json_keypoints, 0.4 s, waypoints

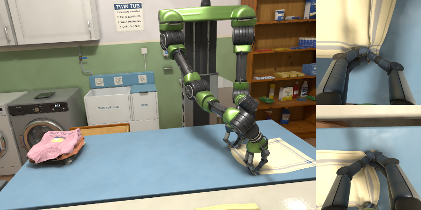R 679 35 868, 5 0 -100, 7 -100 1, 0, tips 0 -4 144, 12 4 146, -12 7 145. L 458 27 866, 0 0 -100, 7 -100 0, 0, tips 0 6 141, 12 -9 144, -12 -8 144. Base. Camera 1482 -431 1458, -95 7 -31, 9 99 -6
{"right": {"points": [673.5, 35.4, 987.9, 678.7, 45.0, 868.0, 680.0, 25.0, 868.1], "thumb": [0.0, -4.4, 144.5], "index": [11.5, 4.3, 146.3], "middle": [-11.5, 7.3, 145.0]}, "left": {"points": [458.6, 27.3, 986.3, 459.0, 17.1, 866.4, 457.6, 37.1, 866.3], "thumb": [0.0, 6.3, 140.7], "index": [11.5, -8.9, 144.1], "middle": [-11.5, -7.9, 144.1]}, "base": [0.0, 0.0, 0.000]}

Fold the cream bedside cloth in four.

{"right": {"points": [669.1, 34.1, 1008.5, 675.6, 44.6, 888.7, 677.0, 24.6, 888.7], "thumb": [0.0, 20.6, 129.0], "index": [11.5, -16.2, 134.8], "middle": [-11.5, -10.4, 136.1]}, "left": {"points": [461.2, 26.4, 1005.9, 461.2, 16.3, 885.9, 459.9, 36.2, 885.9], "thumb": [0.0, -9.1, 132.8], "index": [11.5, 6.2, 136.9], "middle": [-11.5, 6.1, 137.5]}}
